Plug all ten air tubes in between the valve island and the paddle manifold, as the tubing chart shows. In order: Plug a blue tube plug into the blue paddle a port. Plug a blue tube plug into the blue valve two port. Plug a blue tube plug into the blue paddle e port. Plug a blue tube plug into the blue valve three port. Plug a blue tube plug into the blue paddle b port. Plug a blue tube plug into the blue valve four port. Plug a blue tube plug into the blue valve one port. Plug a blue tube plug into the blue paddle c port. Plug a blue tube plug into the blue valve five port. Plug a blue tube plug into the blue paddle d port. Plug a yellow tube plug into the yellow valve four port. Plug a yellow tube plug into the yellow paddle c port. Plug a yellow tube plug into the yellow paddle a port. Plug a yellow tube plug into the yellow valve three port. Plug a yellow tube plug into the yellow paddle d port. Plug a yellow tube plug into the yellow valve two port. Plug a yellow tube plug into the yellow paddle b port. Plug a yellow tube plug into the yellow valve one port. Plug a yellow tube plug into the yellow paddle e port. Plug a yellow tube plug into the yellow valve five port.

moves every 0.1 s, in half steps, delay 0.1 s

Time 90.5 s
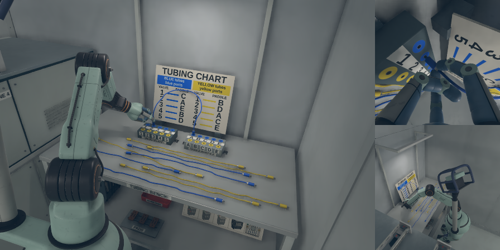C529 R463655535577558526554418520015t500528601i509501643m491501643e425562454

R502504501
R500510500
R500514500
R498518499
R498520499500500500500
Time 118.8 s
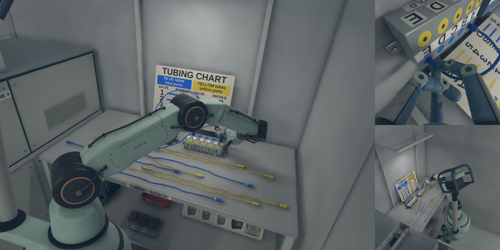C529 R551656505458557570475418552014t500528601i508500642m491501644e506585424

hold
hold
Rt500499498i507504502m495503499
Ri507504499m493504499
Ri507505499m493505499
Ri509506501m491506501
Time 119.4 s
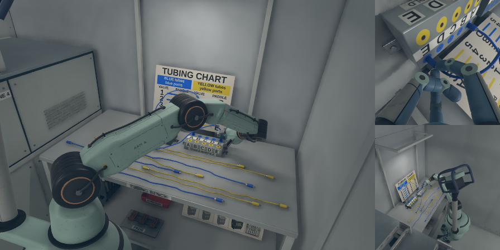C529 R551655505458557570474418552017t500528600i511501642m489501642e506585424

Rt500500501i506507504m495506503
Ri502505504m499505503
Rt500501502i499503503m501503503
Rt500501502i499501502m502501502
Ri499500502
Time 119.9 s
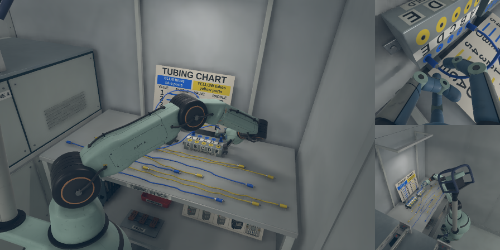C529 R551655504458558570474418552029t500528601i518509645m482509645e506585424

hold
hold
R501494498
R502486494
R506482487
R513482479
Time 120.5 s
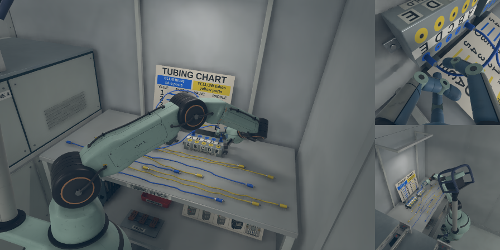C529 R552653503458558570474418552029t500529602i517509647m483509647e506583423

R521482467
R526482458
R530484451
R527484446499500502500
R499482437495504509500
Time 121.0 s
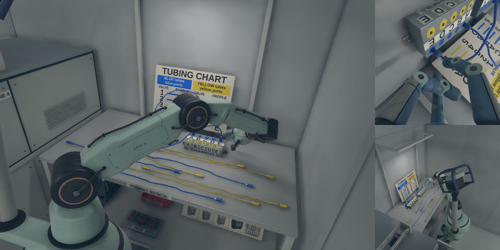C529 R559648491458557570475418552029t500529602i517509647m483509647e509582417

R463482436488510519500
R421490463476520538500
R393502494464528556500
R383510512456534562500
R383512518449536564500
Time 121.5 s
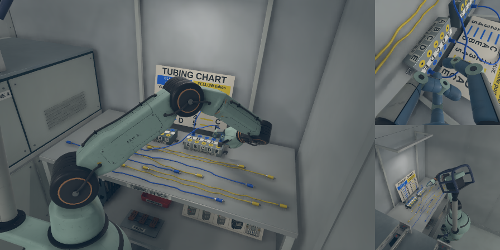C529 R540647483452557566512429569029t500529602i517509647m483509647e502568415

R387510520446536561500
R392512519444536558500
R394512517443538556500
R396510518440540553500
R396508518438538550500
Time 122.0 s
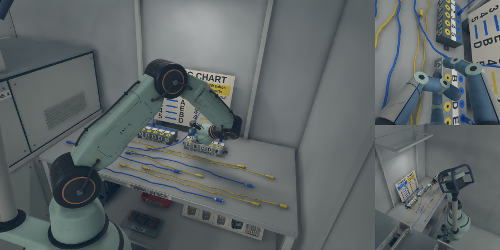C529 R510650487442559555564492576028t500529602i517509647m483509647e489557421

R394510519437538548500
R389512520434538544500
R385512519433538542500
R383510520432536536500
R385510521437532529500
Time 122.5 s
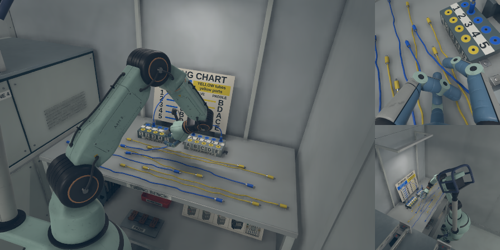C529 R479653492433563539574559532029t500529602i517509647m483509647e477551428

R385512521444524525500
R392514519452518521500
R407518517462510513500
R424524514474504509500
R446526511486502506500
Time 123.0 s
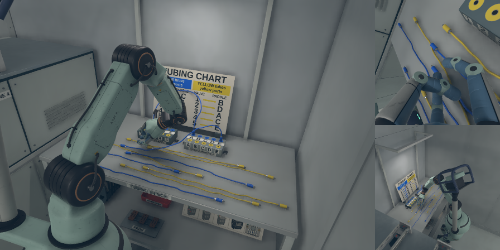C529 R448658496427565520563576486029t500529602i517509647m483509647e463551437

R469526507495500503500
R487516502
hold
hold
R500500500
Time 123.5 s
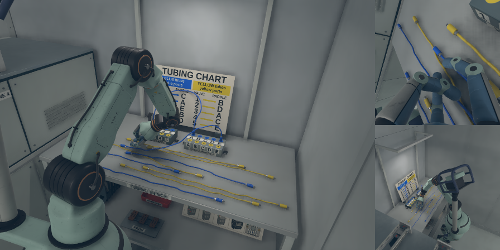C529 R443662497426564519563577485029t500529602i517509647m483509647e462553439

R497500501
R488504505
R477506507500502500500
R467510511500504500500
R463512512500504500500
R465514512499504502500
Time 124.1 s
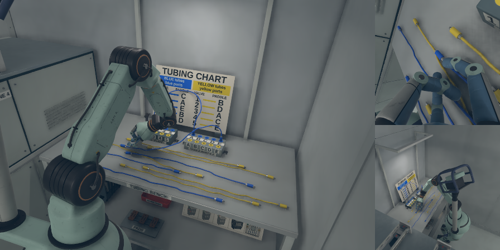C529 R437663499426564520562577483028t500529602i517509647m483509647e459553441

R470516510500504500500
R479518506
R489518509
R501510530
R513504546
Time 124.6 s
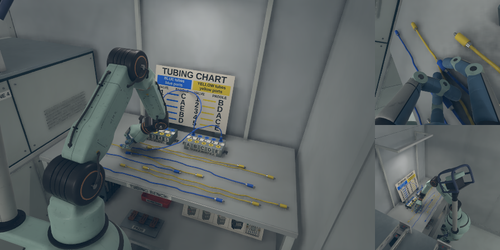C529 R432667501426564521562577482029t500529602i517509647m483509647e458555444

R516500524
R511500493
R506500487
R502500494
hold
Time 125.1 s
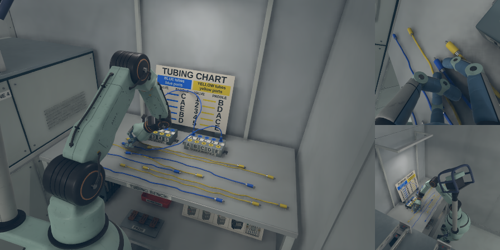C529 R434668505426564521562577482029t500529602i517509647m483509647e459557445

hold
hold
hold
R495502494500512500500
R492504491500522500500
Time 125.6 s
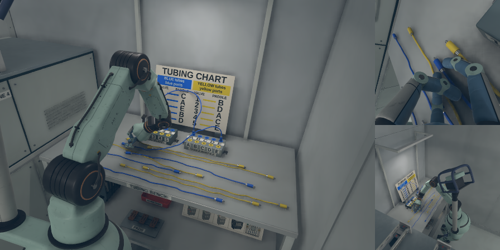C529 R434668505427564522562577481029t500529602i517509647m483509647e459557445

R496508492500514500500
R499512497500504500500
R500512500
R500506500
Ri500501500
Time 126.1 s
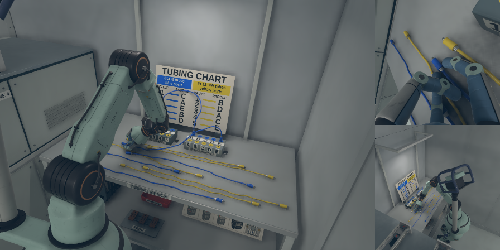C529 R434670504429564529560577476028t500529602i517508647m483508646e459556444

Ri499503500
Ri499504500
Ri499505500
Ri498503500m507499500
Ri491498500
Rm506499500
Ri491498500
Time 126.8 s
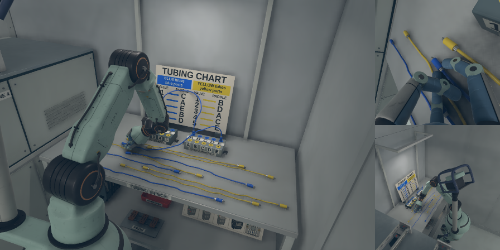C529 R434670504429564529560576476024t500529602i514509646m487506647e459556444

Ri492496500m502500500
Ri493496499m503500500
Ri495495498m505501499
Rt500500499i498496497m507501499
Rt500499498i503500498m510502497
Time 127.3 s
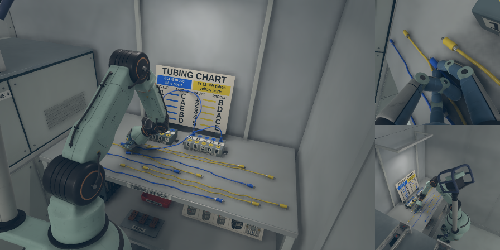C529 R434670504429564529560577476017t500529602i507504648m488505648e459556444

Ri508505500m511502496
Ri506507500m510502496
hold
R500502500
hold
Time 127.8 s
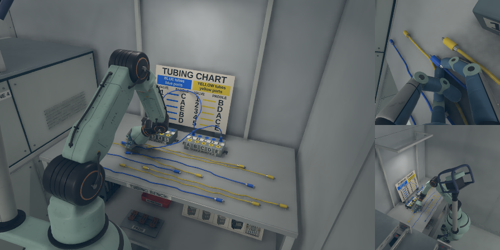C529 R433670504429564529560577476019t500528600i516507647m497506644e459556444

Rt500501502i493498500m505493494
Ri483492491m508489491
Ri484493491
Rt500500498i485496491m509496493
Ri490500495m511501495
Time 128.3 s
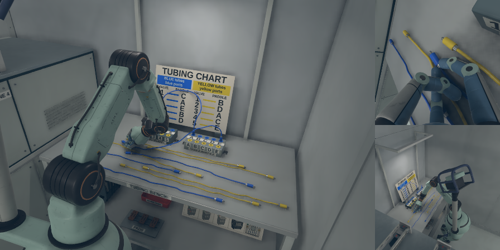C529 R433671504429564529560577476015t500528602i512502645m495498642e459556445

Rt500499498m512502494
Ri492500496
hold
hold
hold
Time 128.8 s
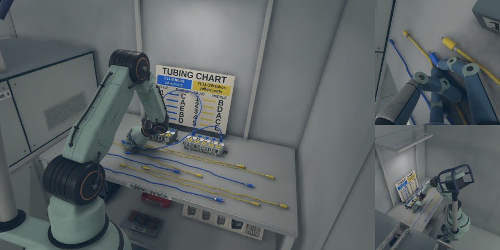C529 R433671504429564529560577476014t500528600i512503644m495500642e459556445

hold
Rt500501503i490498499m508498495
Rt500501502i483494490m513496490
Rt500500499
Ri484495489m515498490
Ri486498491
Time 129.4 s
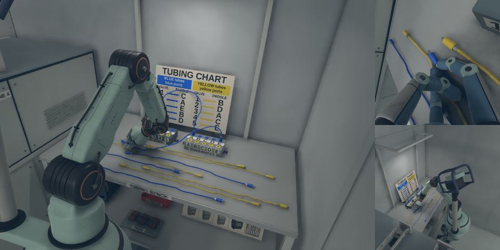C529 R433671504429564529560577476014t500528602i511501644m494498642e459556445

Ri487500494
hold
hold
hold
hold
R502476501
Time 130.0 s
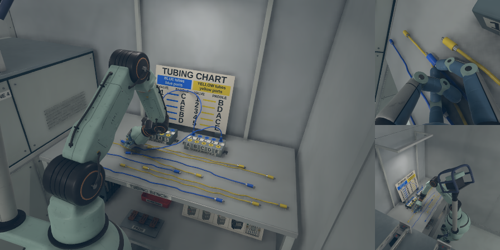C529 R433671504429564529560577476013t500528600i510500643m494498642e459556445

R504450501503498499500
R510422503514488494500
R515400505528474490500
R525384508541460483500
R534374513551448478500
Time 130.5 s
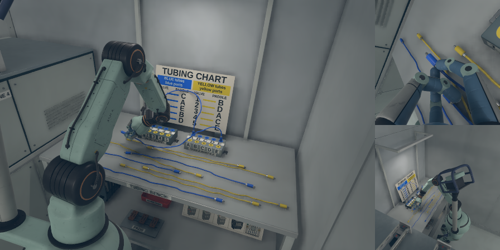C529 R435654505429564529565576491013t500528600i510500643m494498642e456547436

R539376516553440472500
R543380517552436468500
R546386521550434467500
R547392525549434465500
R552396529545434462500
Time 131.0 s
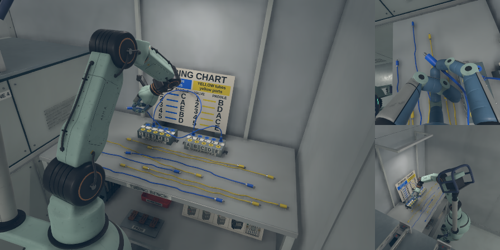C529 R448618509434571522563538567013t500528600i510500643m494498642e453538425

R556396534542434459500
R565400541539436456500
R574402550538438453500
R582418559533448454500
R589438565531460455500
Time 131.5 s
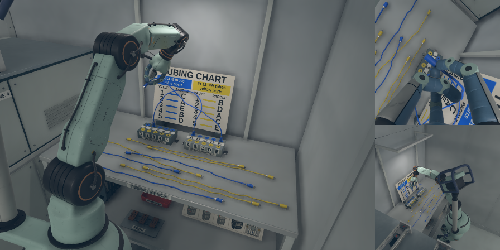C529 R464592519453586518520491598013t500528600i510500643m494499642e455542430

R584476566525474466500
R570516559517486480500
R534554538507494490500
R498580514
R475592499
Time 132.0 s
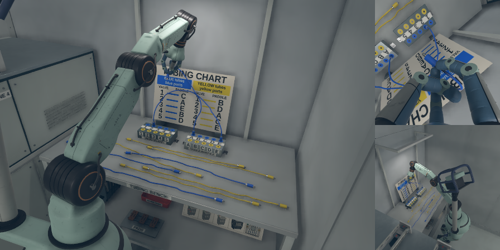C529 R483592534472592526492471595013t500528600i510500643m494499642e462555442

R467608492502502501500
R463620491506500500500
R466616489519500493500
R473604487533500487500
R479582485546500485500
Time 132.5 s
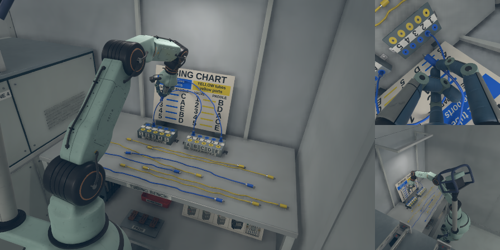C529 R474622533474590535491461592013t500528600i510500643m494499642e454544432

R487564488549500484500
R492550491540502485500
R495542494531502487500
R499536497526500489500
R499534497523500493500
